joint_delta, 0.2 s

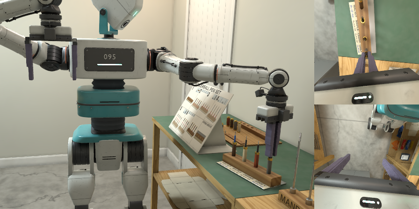R joints 125 49 -90 113 -57 105 -111, 348 -201 351, 0 0 -100, 0 100 0, 128. L joints 87 4 89 54 -86 -89 -39, 533 530 116, 1 1 -100, -32 95 1, 11. Torso joints 389. Base. Camera 1437 -66 486, -96 20 -21, 20 98 3

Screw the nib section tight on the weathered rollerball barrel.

R500499500499500500500500 L499502501499501497499513 B500500500
